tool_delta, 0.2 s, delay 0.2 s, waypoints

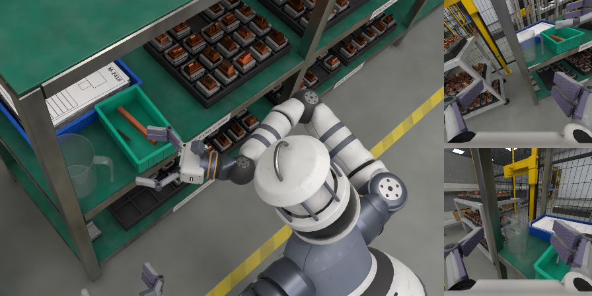R -64 1006 550, -99 3 12, 12 3 99, 118. L -95 1009 263, -54 40 74, 84 31 44, 120. Camera 1737, 10 86 50, 99 -12 0

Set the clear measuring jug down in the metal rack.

R502500498500500501502 L500501501500500500500
